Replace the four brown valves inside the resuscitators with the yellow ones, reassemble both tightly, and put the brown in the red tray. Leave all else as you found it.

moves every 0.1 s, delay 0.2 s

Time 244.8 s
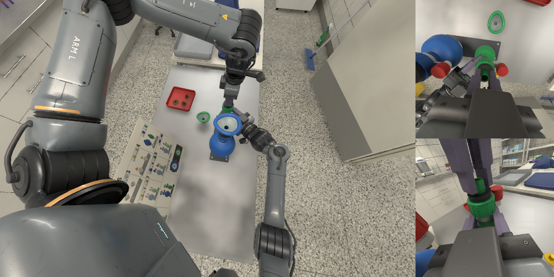C568 R518645347440514579579500561038e544626220 L519629345500600500540500592021e450533338 E549567

L500500500500550500500
L500500500500532500500
hold
L500500499500503500500
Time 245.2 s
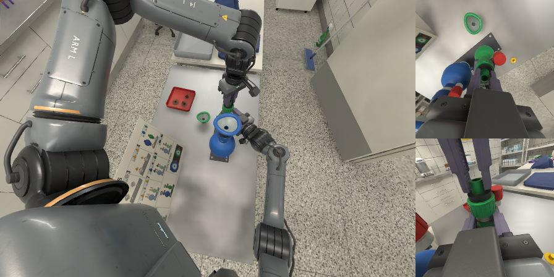C568 R518645347440514579580500561038e544627220 L519629345500600500586500550021e450533338 E549567

hold
L500500499500501500513
hold
hold
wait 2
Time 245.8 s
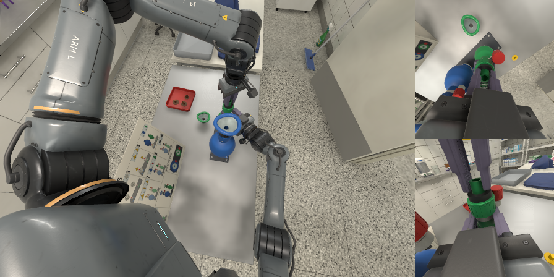C568 R518645347440514579580500561038e544627220 L519629345500600500589500547021e450532338 E549567

hold
L500498501
L500490501
L500481500500498500540
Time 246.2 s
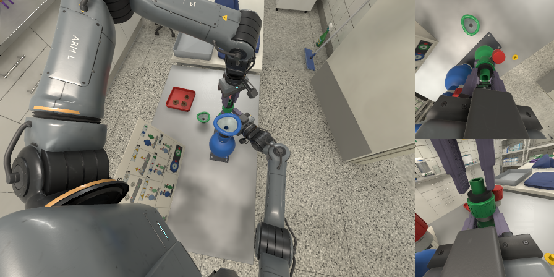C568 R518645347439514578579500561038e544626220 L519629345500600500589500546034e450532338 E549567

L497476501500487500540
L492475504500475500540
L485483507500467500532
L478493510500462500500
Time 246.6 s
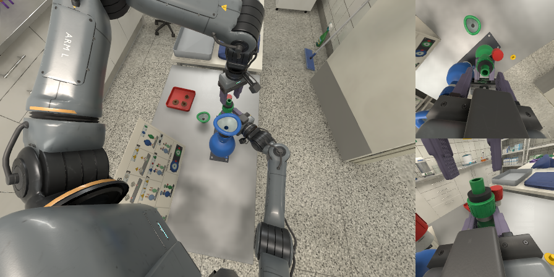C568 R518645347439514578579500561038e544626220 L518621345500600500582499557069e447529337 E549567

L474503511500457500500
L473509511500453500500
L475513510500452500500
L478515510500451500500
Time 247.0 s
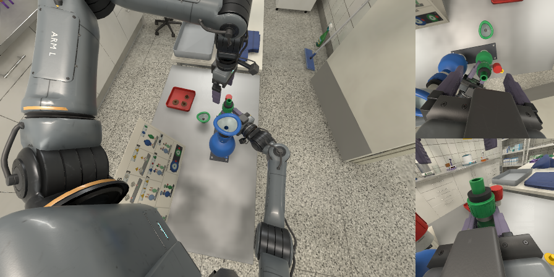C568 R518645347439514578579500561038e544626220 L510618349500600501542499591094e439531339 E549567

L481518509500451500500e484513504
L483520508500451500500
L486522506500450500500
L488524505500450500500
